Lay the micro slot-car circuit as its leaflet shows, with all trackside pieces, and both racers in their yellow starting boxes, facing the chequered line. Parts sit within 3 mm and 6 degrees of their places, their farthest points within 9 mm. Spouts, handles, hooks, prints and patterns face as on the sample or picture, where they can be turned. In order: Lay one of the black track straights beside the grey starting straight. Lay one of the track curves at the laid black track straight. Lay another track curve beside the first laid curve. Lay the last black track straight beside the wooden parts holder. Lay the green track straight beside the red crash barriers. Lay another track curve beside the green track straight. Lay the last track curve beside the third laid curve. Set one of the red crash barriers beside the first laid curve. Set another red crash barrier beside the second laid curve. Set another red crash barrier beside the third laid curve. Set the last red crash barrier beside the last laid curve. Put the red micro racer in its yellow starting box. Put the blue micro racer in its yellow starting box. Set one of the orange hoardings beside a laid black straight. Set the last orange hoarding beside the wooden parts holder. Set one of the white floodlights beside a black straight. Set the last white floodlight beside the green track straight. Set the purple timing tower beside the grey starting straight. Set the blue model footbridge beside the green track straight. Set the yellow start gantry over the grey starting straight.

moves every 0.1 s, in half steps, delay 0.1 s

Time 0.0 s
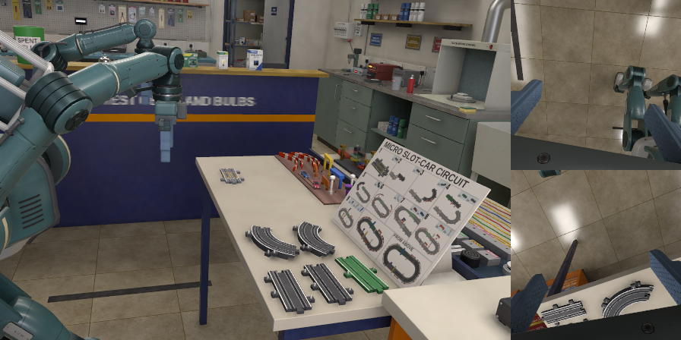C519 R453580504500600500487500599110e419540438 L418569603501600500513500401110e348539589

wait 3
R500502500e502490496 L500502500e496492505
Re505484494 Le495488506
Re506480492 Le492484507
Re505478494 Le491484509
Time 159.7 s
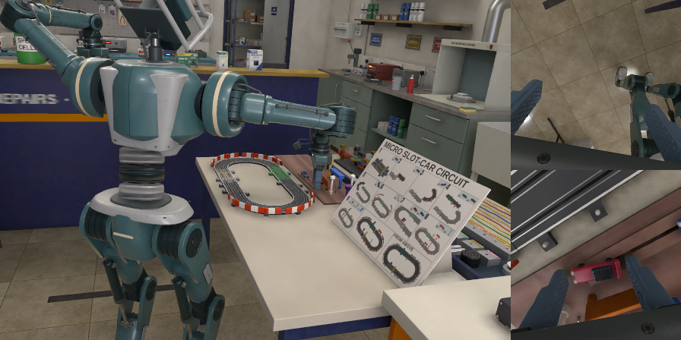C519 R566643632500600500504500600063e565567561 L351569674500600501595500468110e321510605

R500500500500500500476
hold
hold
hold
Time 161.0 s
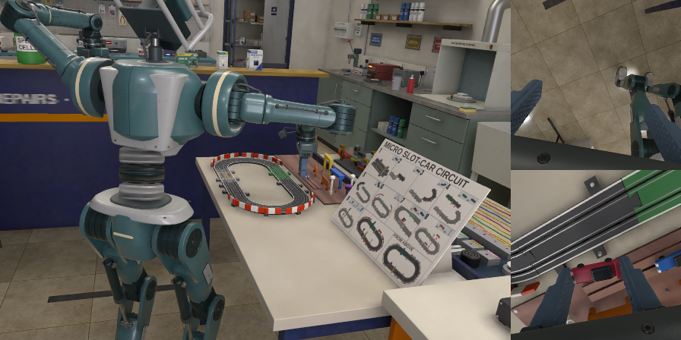C519 R549634636501600500498500600049e565565563 L351569674500600501595500468110e321510605

R390500523500490503500e488506557
R390502523501490502500e483510563
R390500523500490500500e481508564
R391500522500490500500
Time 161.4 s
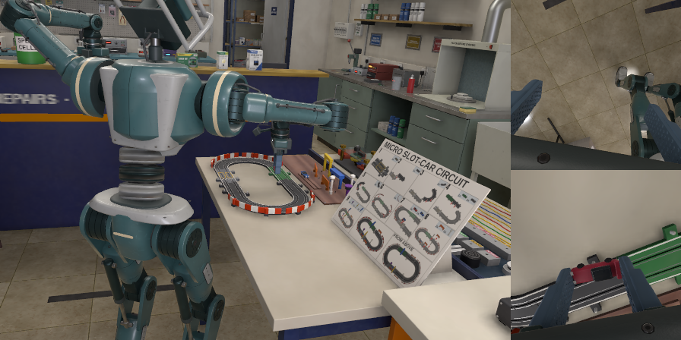C519 R523634641500600500490500600049e561567578 L351569674500600501595500468110e321510605

R391500522501490502500
R390500523501490502500
R390500523500488500500
R391500522500488500500
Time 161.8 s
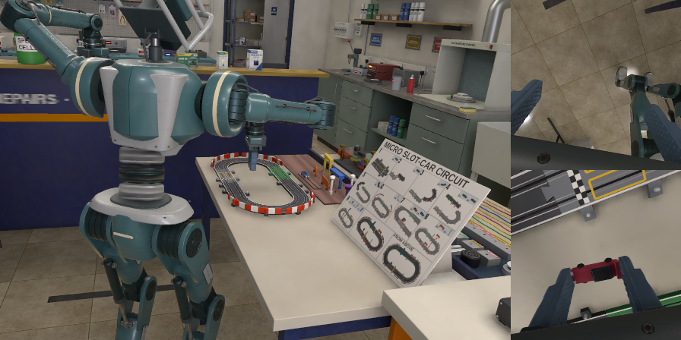C519 R500634646501600500482500598049e553569595 L351569674500600501595500468110e321510605

R393504521501490502500
R403518518501492502500
R421532515500492500500
R453538511
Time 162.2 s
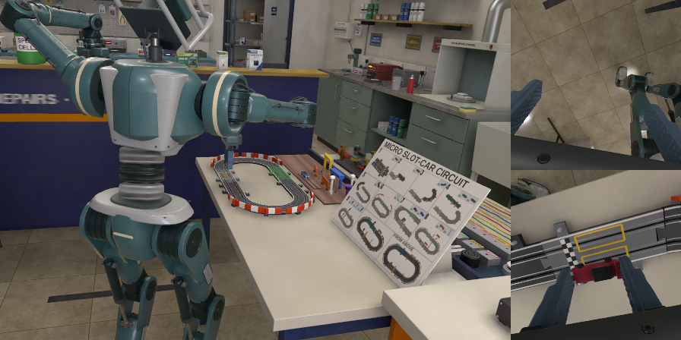C519 R479637650501600500476500597049e541573608 L351569674500600501595500468110e321510605

R478534504
R496520501
hold
R500500500
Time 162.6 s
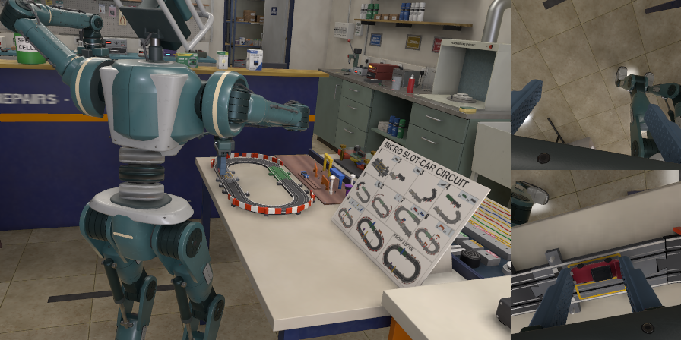C519 R477642651500600500475500597049e538576610 L351569674500600501595500468110e321510605

hold
R500500500
hold
R503500500500498500500
R503502500
R503504500500498500500
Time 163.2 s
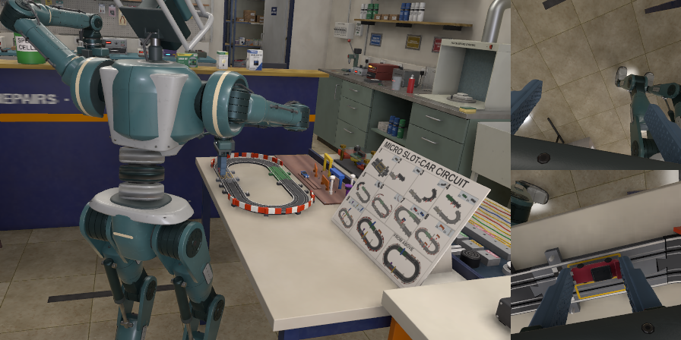C519 R477642651500600500474500597049e539576610 L351569674500600501595500468110e321510605

R503506500
R502508499
R500510500
hold
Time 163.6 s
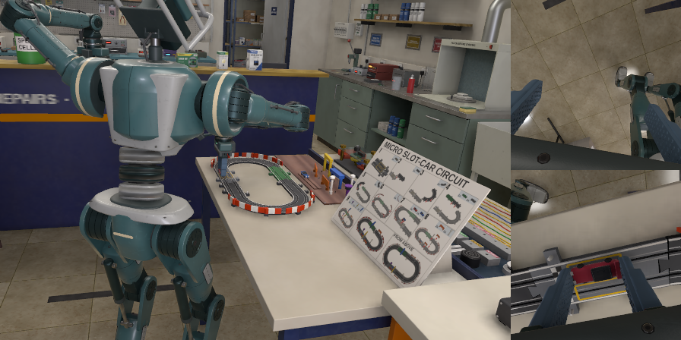C519 R477643651500600500474500596049e539577609 L351569674500600501595500468110e321510605

hold
R500506500
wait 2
R500502500
R501498502
Re503492500
R500500500
R500502500
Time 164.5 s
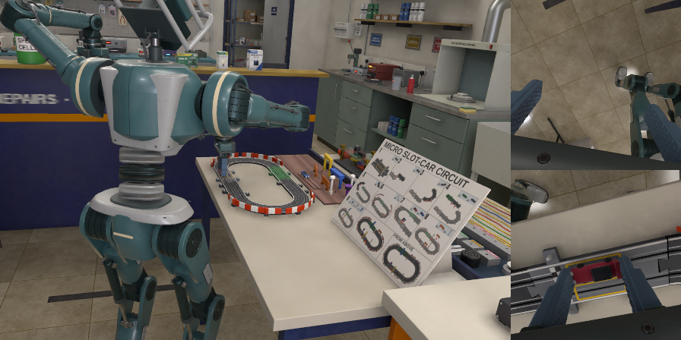C519 R477643651500600500474500597049e539576610 L351569674500600501595500468110e321510605

R500504500
hold
R500502500
hold
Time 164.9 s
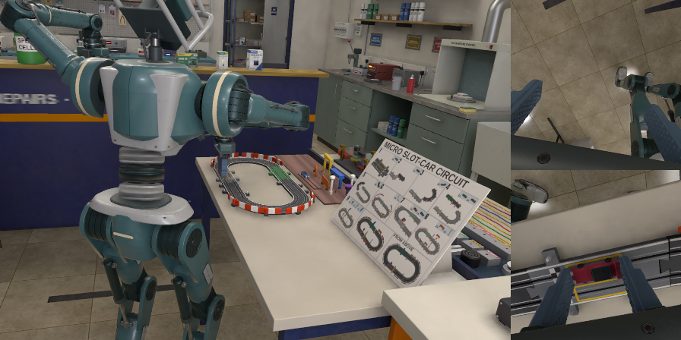C519 R477644651500600500474500596049e539576610 L351569674500600501595500468110e321510605

hold
R500500500500500500510
hold
hold
hold
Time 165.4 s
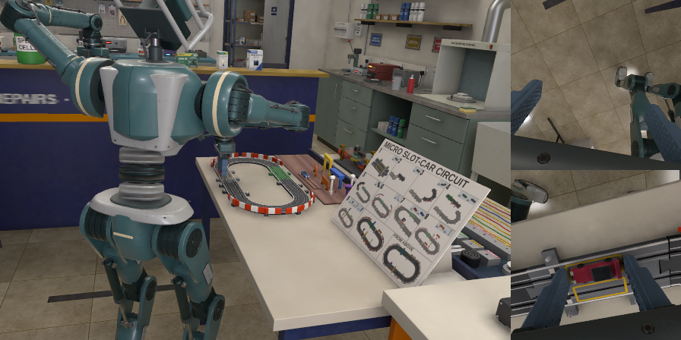C519 R477644651500600500474500596059e539576610 L351569674500600501595500468110e321510605

R502488499
R504466499
R525448504
R559446508
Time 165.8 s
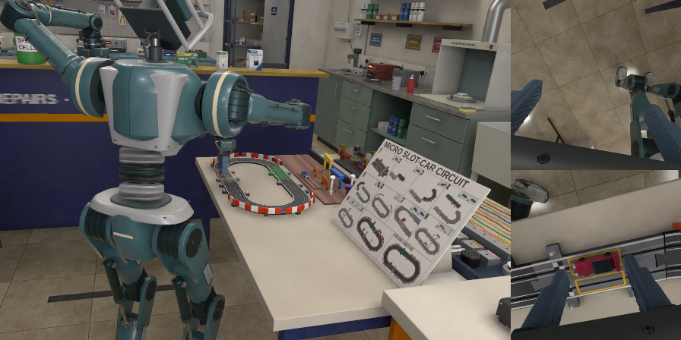C519 R479638651500600500474500596059e541573609 L351569674500600501595500468110e321510605

R588460511498500501503
R604480512
R612494513500502500500
R612498513
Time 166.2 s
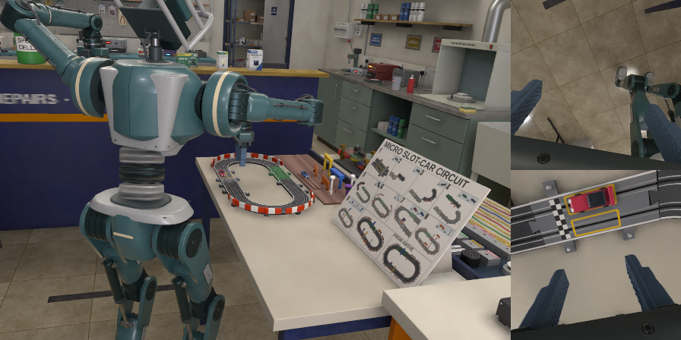C519 R500632653500600500474500597062e551569598 L351569674500600501595500468110e321510605

R612500513
R612502513
R612502513
R612502513499502498500
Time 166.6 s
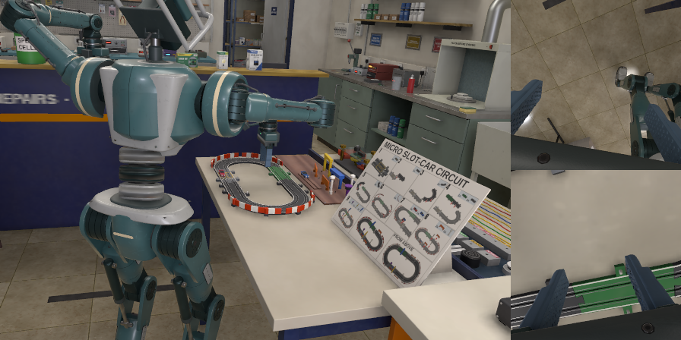C519 R524632656499600500474500597062e557567589 L351569674500600501595500468110e321510605

R612500513
R612500513
R607506512
R598514511502502499500
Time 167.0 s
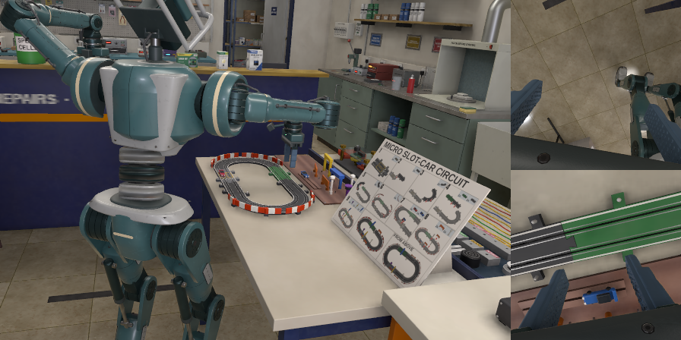C519 R547633659499600499475500597062e558567585 L351569674500600501595500468110e321510605

R574522509
R545526506
R520522503
R506512501
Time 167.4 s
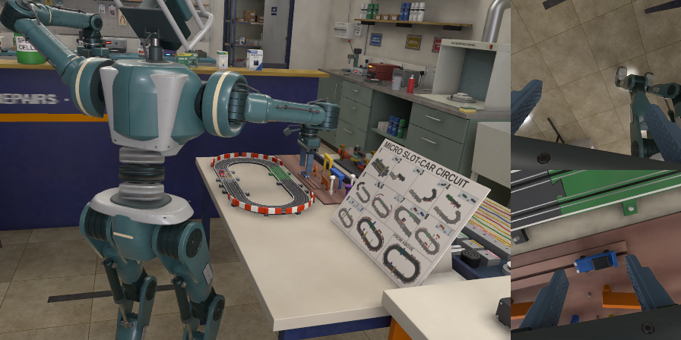C519 R558637660500600500476500597062e558569586 L351569674500600501595500468110e321510605

R501502502
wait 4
R498500501
hold
R498500501
hold
